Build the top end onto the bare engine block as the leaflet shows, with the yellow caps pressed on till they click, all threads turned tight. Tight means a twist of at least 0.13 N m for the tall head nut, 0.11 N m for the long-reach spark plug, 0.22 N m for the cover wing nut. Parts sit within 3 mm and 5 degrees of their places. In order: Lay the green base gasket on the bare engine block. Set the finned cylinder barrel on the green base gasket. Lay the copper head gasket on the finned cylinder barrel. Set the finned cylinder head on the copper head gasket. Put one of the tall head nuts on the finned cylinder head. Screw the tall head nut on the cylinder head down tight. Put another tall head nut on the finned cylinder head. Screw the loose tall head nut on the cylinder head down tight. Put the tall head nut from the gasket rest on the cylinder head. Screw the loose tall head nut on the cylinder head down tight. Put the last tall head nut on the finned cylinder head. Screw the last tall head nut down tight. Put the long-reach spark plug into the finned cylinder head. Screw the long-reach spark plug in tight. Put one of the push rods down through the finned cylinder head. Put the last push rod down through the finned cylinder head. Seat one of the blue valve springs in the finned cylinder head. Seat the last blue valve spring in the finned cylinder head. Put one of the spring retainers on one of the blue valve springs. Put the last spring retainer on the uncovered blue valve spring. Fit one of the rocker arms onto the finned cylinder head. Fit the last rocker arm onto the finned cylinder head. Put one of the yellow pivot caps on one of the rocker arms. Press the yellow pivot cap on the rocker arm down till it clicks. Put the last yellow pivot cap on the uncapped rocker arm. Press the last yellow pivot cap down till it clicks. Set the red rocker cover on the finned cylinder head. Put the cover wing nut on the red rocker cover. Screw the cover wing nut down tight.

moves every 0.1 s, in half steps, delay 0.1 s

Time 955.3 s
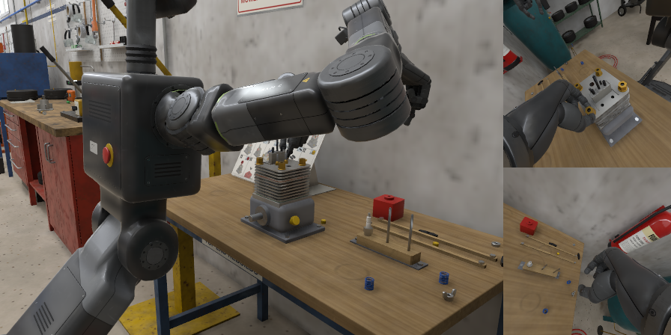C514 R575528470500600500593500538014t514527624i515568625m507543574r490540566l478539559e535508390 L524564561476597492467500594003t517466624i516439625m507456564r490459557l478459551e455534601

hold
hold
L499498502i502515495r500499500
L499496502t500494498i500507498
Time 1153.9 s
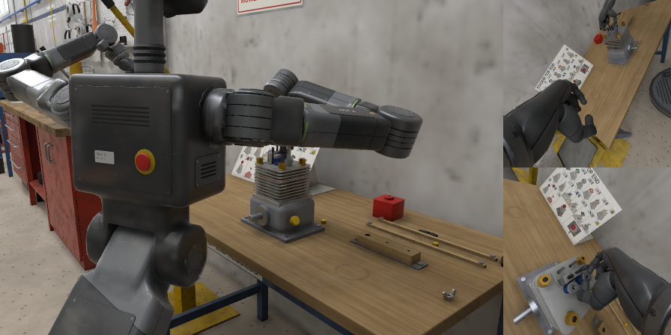C514 R525563548499600500540501592007t518531606i518561607m507544564r490542557l478541552e576535479 L409528603500600500400500493012t517472606i517433608m506457574r490460566l479461559e336509553

hold
R501500497
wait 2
Rt500501500i501498499
Rt501500500i500499500
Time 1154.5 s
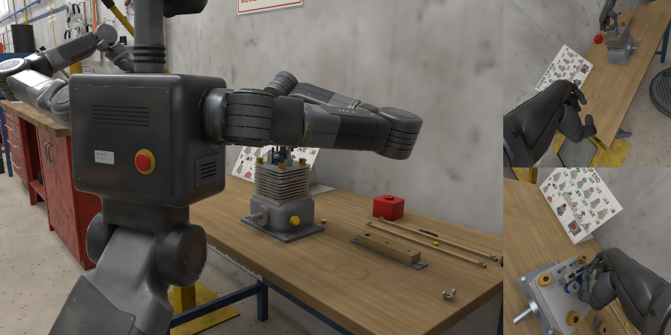C514 R525564548499600500540501592007t518531606i518561607m507544564r490542557l478541552e576536479 L409528603500600500400500493012t517472606i517433608m506457574r490460566l479461559e336509553

Rt500499500i500501500
Rt500498500i500502500
Rt499497500i499502499
Rt499497500i499504500m500500501r500500501l500500501
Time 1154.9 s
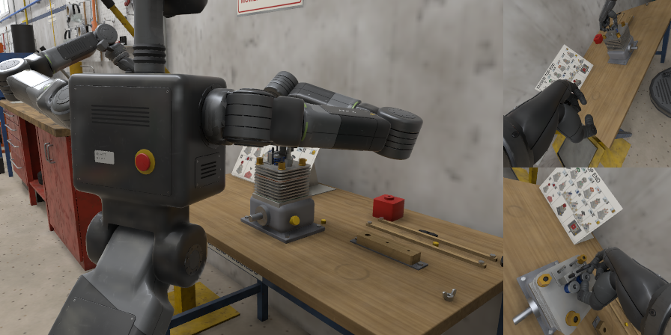C514 R525564548499600500540501592009t519530607i518563608m507544564r490542557l478541552e576536479 L409528603500600500400500493012t517472606i517433608m506457574r490460566l479461559e336509553

Rm500499505r500499504l500500503
Rm500500506
Rm499500506l501498505
Rm499500505r500498504l500499503
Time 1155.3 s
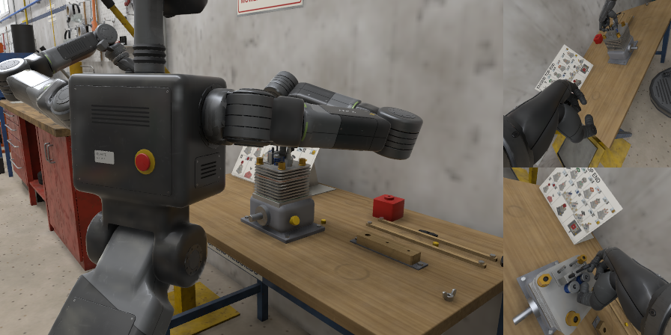C514 R525564548499600500540501592013t518527607i517566608m507544569r490541560l478541554e576536479 L409528603500600500400500493012t517472606i517433608m506457574r490460566l479461559e336509553

hold
Rm500500502r500499503l500500502
Rr500500502
Rm500500501r500501502l501499502
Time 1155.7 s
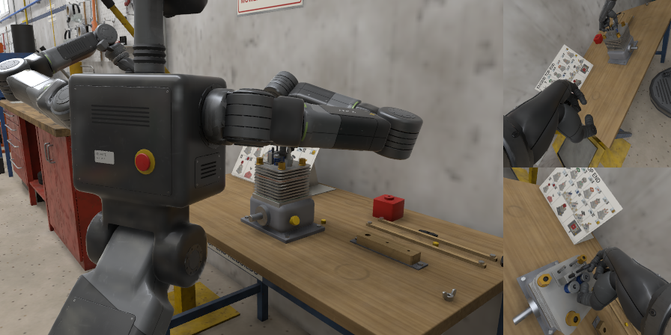C514 R525564548499600500540501592014t518527607i517567608m506544573r490540565l478540559e576536479 L409528603500600500400500493012t517472606i517433608m506457574r490460566l479461559e336509553

R502488499
R501470497
R501434497501502497500
R499410498e493448528
R500428500499502498500e496452520
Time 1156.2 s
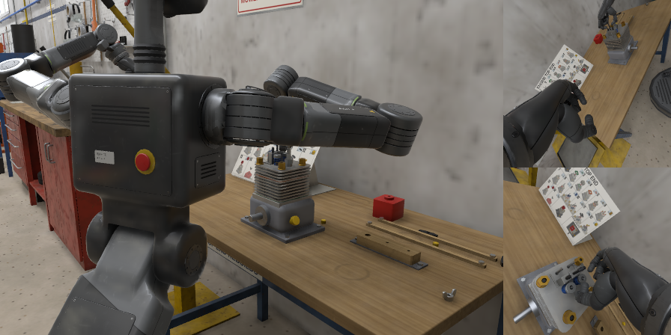C514 R525558548500600500540500591013t518527607i517567608m506543574r490540566l479539560e576533480 L409528603500600500400500493012t517472606i517433608m506457574r490460566l479461559e336509553

hold
hold
R503500496
hold
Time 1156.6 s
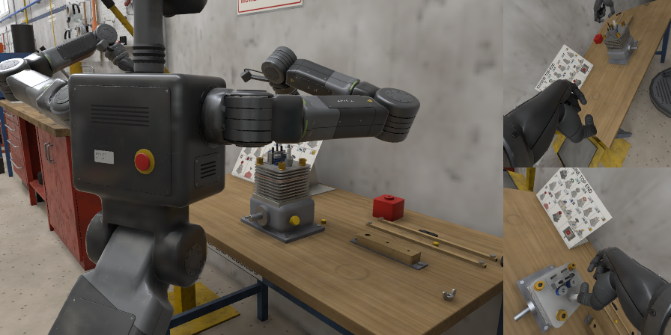C514 R525549548501600499541500591013t518527607i517567608m506543574r490540566l479539560e576527483 L409528603500600500400500493012t517472606i517433608m506457574r490460566l479461559e336509553

Rt500500501i500501502
Rt500494509i498509511
Rt499480517i497523517
Rt499469515i498531513
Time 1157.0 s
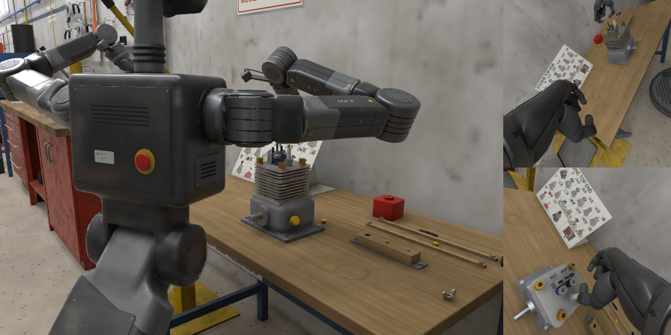C514 R525549548501600499541500591020t518523612i516573616m506544574r490540566l479539560e576527483 L409528603500600500400500493012t517472606i517433608m506457574r490460566l479461559e336509553

Rt500468507i500524505
Rt498480500i501515499
hold
hold
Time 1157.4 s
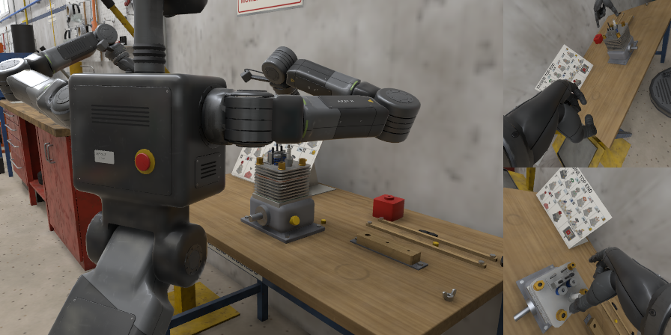C514 R525549548501600499541500591070t517489624i515604624m506544574r490540566l479539560e576527483 L409528603500600500400500493012t517472606i517433608m506457574r490460566l479461559e336509553

hold
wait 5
R539514479498502496500t500510501i500495501
R576528459498504492500t500516501i500489501
R598538446497504490500t500515501i500488501
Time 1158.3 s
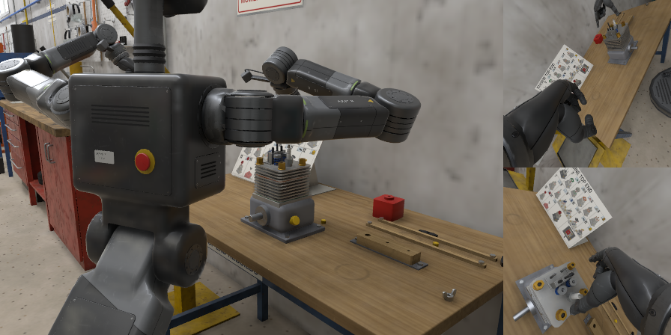C514 R527550547502600499541500591068t515490624i515603625m506544574r490540566l479539560e577527480 L409528603500600500400500493012t517472606i517433608m506457574r490460566l479461559e336509553

R596536446496504493500t500512500i500492499
R594536450496504493500i500491499
R594536450496504491500t500506500i500498500
R594536450496504491500t500509500i500493501m500500497r500500497l500500498
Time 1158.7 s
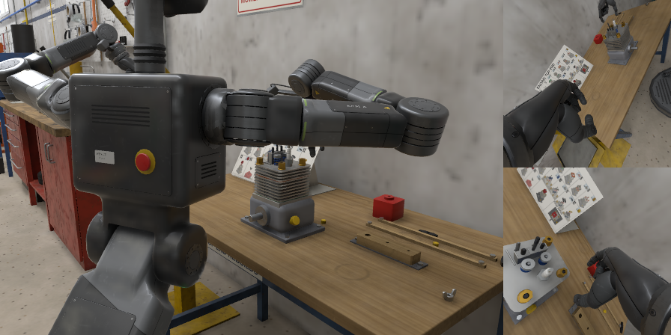C514 R547558537507600496544500590044t515508624i515589625m506544574r490540566l479539560e581530457 L409528602500600500400500493012t517472606i517433608m506457574r490460566l479461559e336509553

R595536449496506491500t500501500i500498500m501500500r499500500l500500499
R596536451497506490500t500503500i500493500m500500499r500500499
R594536452497506490500t500496500i500500499m500500502r500500502l500500501
R596536451496504491500i500501500r500500501
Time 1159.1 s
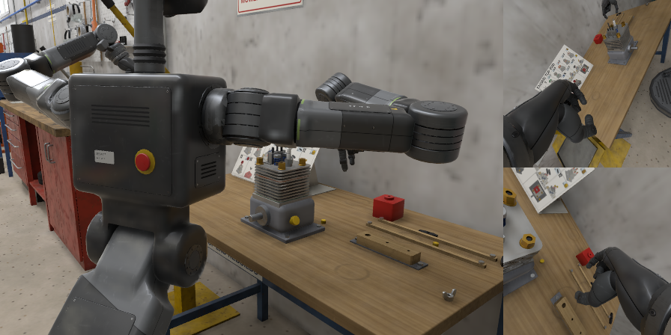C514 R569567526514599493548499588035t515513624i515582626m506544573r490540565l479539559e578527432 L409528602500600500400500493012t517472606i517433608m506457574r490460566l479461559e336509553

R594536450497504493500
R594538450496504493500
R594538450496506491500
R594536452496506491500
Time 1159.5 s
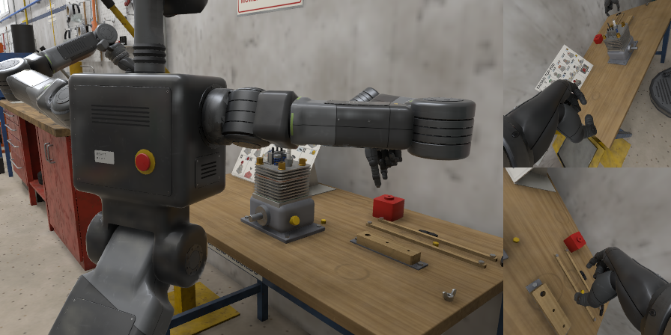C514 R586573517519598490550499587039t515510624i515584626m506544574r490540566l479539559e575524422 L409528602500600500400500493012t517472606i517433608m506457574r490460566l479461559e336509553

R593536453496504491500
R594536452496504491500
R594538452496506491500
R594536452496506491500
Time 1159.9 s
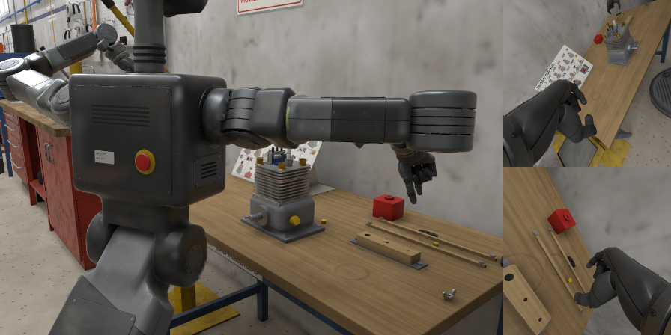C514 R605581506524596486553499585039t515510624i515584626m506544574r490540566l479539559e572521415 L409528602500600500400500493012t517472606i517433608m506457574r490460566l479461559e336509553

R596536451496506491500e498502496
R594536452496504491500e502510499
R591536454496504491500
R593536453496504491500
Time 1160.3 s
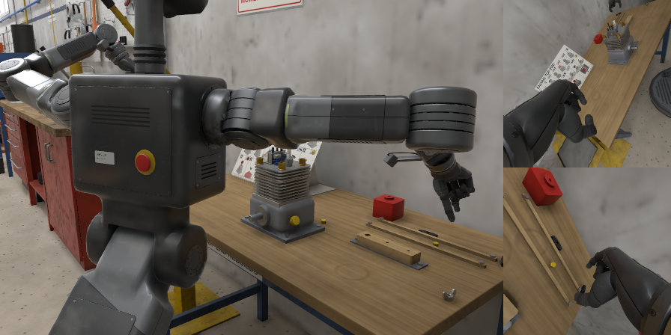C514 R625589496529594482556499583039t515510624i515584626m506544574r490540566l479539559e571521414 L409528602500600500400500493012t517472606i517433608m506457574r490460566l479461559e336509553

R591540454494504492500
R584540457496504493500
R570542466496504493500
R544542476
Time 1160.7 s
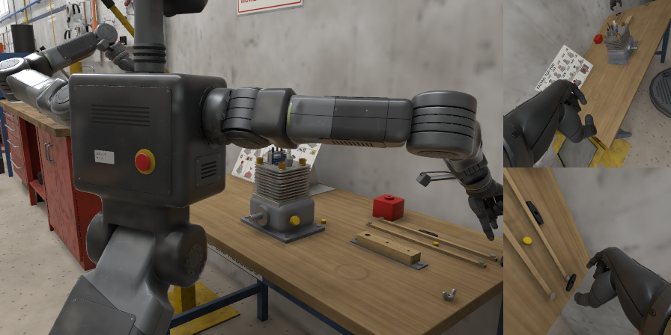C514 R643597487533592478558499581039t515510624i515584626m506544574r490540566l479539559e573523417 L409528602499600500400499493012t517472606i517433608m506457574r490460566l479461559e336509553

R520540490
R504524498
hold
R498498501
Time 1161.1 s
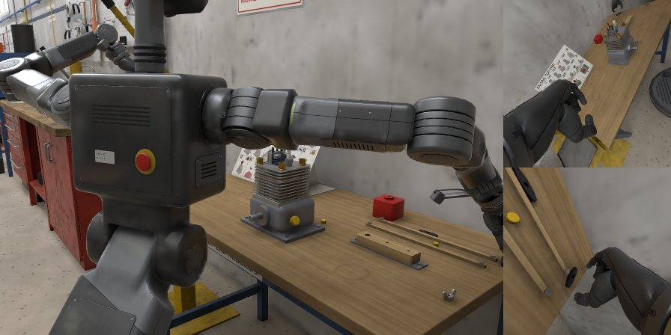C514 R650605483534591477559498581039t515510624i515584626m506544574r490540566l479539559e575526421 L409528602499600500400499493012t517472606i517433608m506457574r490460566l479461559e336509553

hold
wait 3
R497498504
hold
hold
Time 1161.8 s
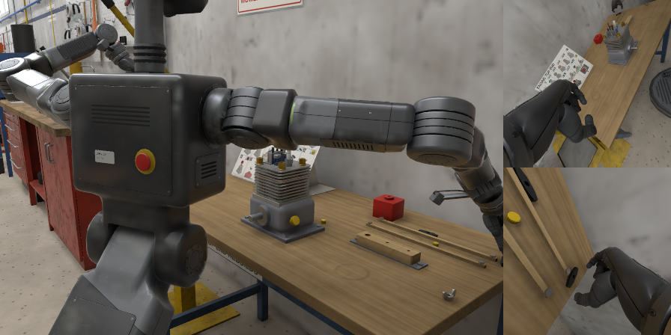C514 R649605483535591477559498581039t515510624i515584626m506544574r490540566l479539559e575526421 L409528602499600500400499493012t517472606i517433608m506457574r490460566l479461559e336509553

hold
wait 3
R497514504
R496532506499498498500
R496540506
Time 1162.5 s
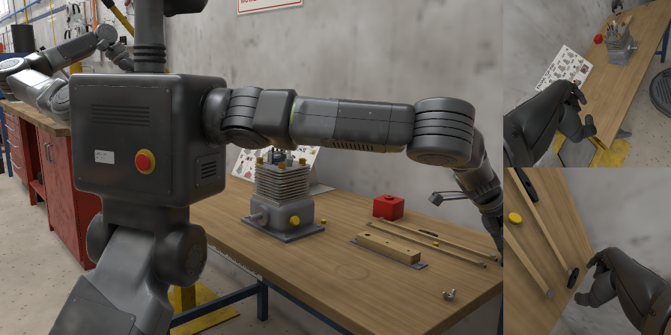C514 R649607484535591477559498581039t515510624i515584626m506544574r490540566l479539559e575526421 L409528602499600500400499493012t517472606i517433608m506457574r490460566l479461559e336509553

R497532504
R500516500
hold
hold
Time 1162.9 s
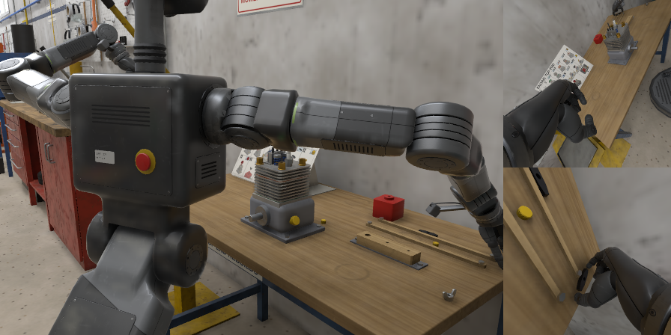C514 R649612485535591477558498581040t515509624i515584626m506544574r490540566l479539559e576529424 L409528602499600500400499493012t517472606i517433608m506457574r490460566l479461559e336509553

Rt500503500i500498500
Rt500505500i500495500
Rt500505500
Rt500504500i500495500
Rt500504500i500495500
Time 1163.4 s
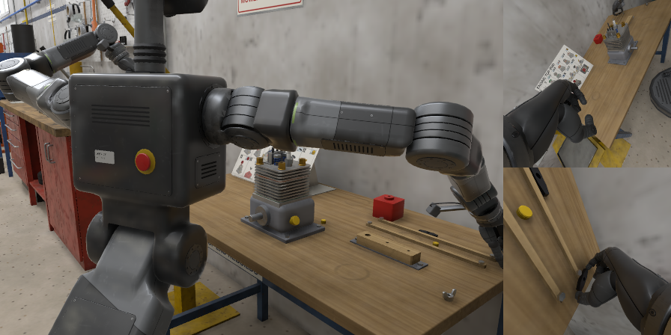C514 R649612485535591477558498581034t515513624i515580626m506544574r490540566l479539559e576529424 L409528602499600500400499493012t517472606i517433608m506457574r490460566l479461559e336509553

Ri500495500
Rt500501500i500498500
Rt501506499i501494499m500500498r500500499l500500499
Rt501511499i501490499m500500497r500500497l501500497
Rt501512499i501489499m500500497
Rt501513498i501488498m500500497r500500497
Ri501487498m500500497r500500497l501500498
